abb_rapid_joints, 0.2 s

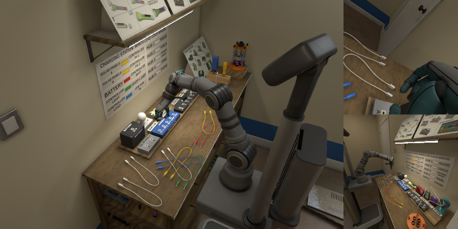R joints 9 26 -21 85 47 81 -104, 486 -83 240, -5 2 -100, 43 90 0, 12, tips 14 22 90, 14 57 91, 5 37 62. Torso joints 572. Base. Camera -15 756 1002, 38 -71 -60, -88 -47 0
MoveAbsJ [8.9,25.6,-21.4,84.8,46.6,80.9,-104.1], vmax, fine, tool0;
g_MoveTo 11.7;
Set_thumb [14.3,22.5,90.2];
Set_index [14.2,56.9,91.5];
Set_middle [5.0,36.7,62.3];
Set_torso [571.5];
Set_base [0.0,0.0,0.0];

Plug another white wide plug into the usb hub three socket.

MoveAbsJ [8.7,25.2,-21.8,86.1,47.3,79.4,-101.6], vmax, fine, tool0;
g_MoveTo 13.6;
Set_thumb [14.3,20.5,90.2];
Set_index [14.0,57.3,92.1];
Set_base [0.0,0.2,0.0];
